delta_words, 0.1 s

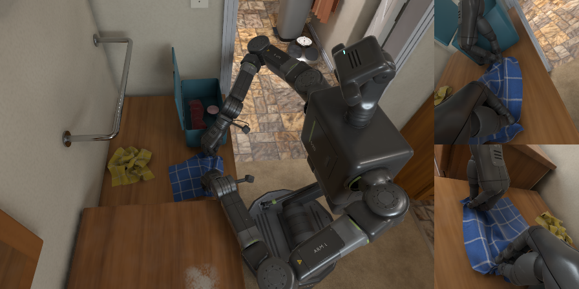R 16 981 689, 0 100 0, -74 0 -67, 0, tips 15 42 125, 27 50 126, 5 50 126, -12 47 122, -27 49 109. L 29 1004 537, 0 100 -1, 33 -1 -94, 0, tips 10 -50 123, 18 -48 124, 3 -52 127, -13 -47 122, -27 -49 109. Base. Camera 1021, 3 80 60, 100 -3 0

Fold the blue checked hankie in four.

R right 0 tipaway 0 open 1t503526488i493486493m500492496r500501500l500500500 L down 3 near 1 tipaway 0t508477490i502513494m502512494r500500500l500500500 B500500500
